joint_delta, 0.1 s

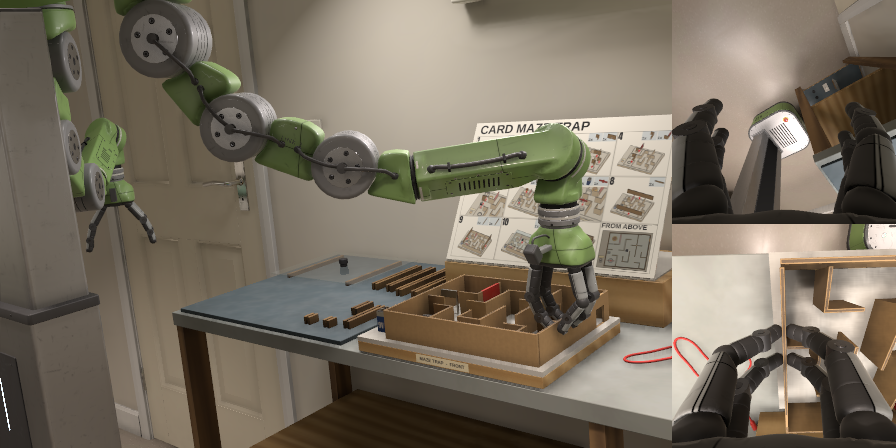R joints 55 35 19 41 142 116 -4, 405 -649 74, 0 1 -100, -1 100 1, 1, tips 18 -8 146, 18 9 147, -18 9 147, -18 -8 147. L joints 46 -24 70 66 120 147 -139, 341 467 137, 0 0 -100, 83 -55 0, 126, tips 18 74 147, 18 -74 147, -18 -74 147, -18 74 147. Torso joints 784. Base. Camera -624 -1189 462, 71 68 -18, 68 -73 -10

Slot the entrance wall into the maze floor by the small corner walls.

R500500498500501497501503t500498499i500503499m500503499r500498499 L500500501500500501500500 B500500500
